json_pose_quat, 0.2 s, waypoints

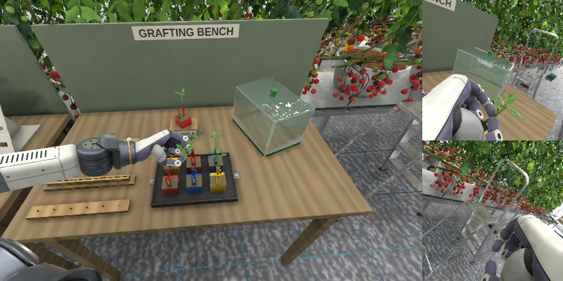R 549 -376 287, 35 -19 -92, 81 -43 40, 5, tips 17 32 106, 18 62 108, 7 43 74, -10 40 66, -22 39 60. L 434 194 202, 7 -87 -48, -97 5 -23, 0, tips 17 -37 106, 19 -52 108, 7 -43 68, -10 -41 61, -21 -40 55. Base. Head 19 45. Camera 127 26 609, 67 23 -71, 32 -95 0
{"right": {"position": [0.549, -0.376, 0.287], "rotation": [0.175, 0.840, 0.503, 0.105], "gripper": 0.005, "thumb": [0.017, 0.032, 0.106], "index": [0.018, 0.062, 0.108], "middle": [0.007, 0.043, 0.074], "ring": [-0.010, 0.040, 0.066], "little": [-0.022, 0.039, 0.060]}, "left": {"position": [0.434, 0.194, 0.202], "rotation": [0.291, 0.550, -0.663, 0.416], "gripper": 0.000, "thumb": [0.017, -0.037, 0.106], "index": [0.019, -0.052, 0.108], "middle": [0.007, -0.043, 0.068], "ring": [-0.010, -0.041, 0.061], "little": [-0.021, -0.040, 0.055]}, "base": [0.000, 0.000, 0.000], "head": [0.326, 0.784]}

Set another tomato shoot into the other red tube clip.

{"right": {"gripper": 0.006, "little": [-0.022, 0.039, 0.059]}, "left": {"position": [0.435, 0.205, 0.199], "rotation": [0.299, 0.565, -0.636, 0.432], "thumb": [0.018, -0.039, 0.105], "index": [0.019, -0.050, 0.107], "little": [-0.021, -0.040, 0.056]}}
